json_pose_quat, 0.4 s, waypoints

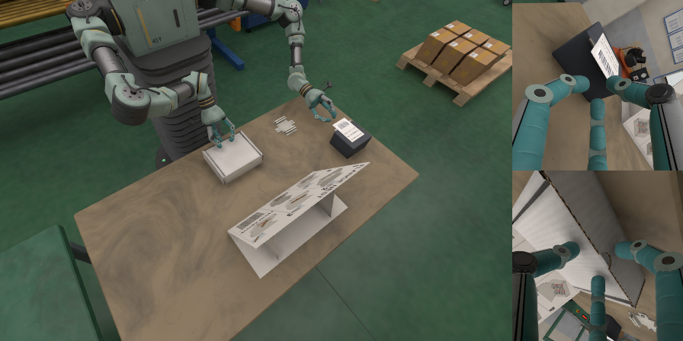R 458 -3 58, 59 0 -81, -40 87 -29, 45, tips 0 -31 146, 26 15 147, -26 16 146. L 626 457 71, 99 3 -16, 16 0 99, 23, tips 0 20 147, 16 -10 147, -17 -10 146. Base. Camera 1013 -294 846, -39 34 -85, 60 80 4
{"right": {"position": [0.458, -0.003, 0.058], "rotation": [0.300, -0.244, 0.919, -0.080], "gripper": 0.045, "thumb": [0.000, -0.031, 0.146], "index": [0.026, 0.015, 0.147], "middle": [-0.026, 0.016, 0.146]}, "left": {"position": [0.626, 0.457, 0.071], "rotation": [0.451, 0.531, 0.546, 0.465], "gripper": 0.023, "thumb": [0.000, 0.020, 0.147], "index": [0.016, -0.010, 0.147], "middle": [-0.017, -0.010, 0.146]}, "base": [0.000, 0.000, 0.000]}

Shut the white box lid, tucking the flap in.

{"right": {"position": [0.458, -0.004, 0.068], "rotation": [0.299, -0.243, 0.919, -0.081], "gripper": 0.044, "index": [0.026, 0.015, 0.146], "middle": [-0.024, 0.015, 0.146]}, "left": {"position": [0.637, 0.456, 0.072], "rotation": [0.474, 0.551, 0.523, 0.445], "index": [0.017, -0.010, 0.147], "middle": [-0.017, -0.010, 0.147]}}
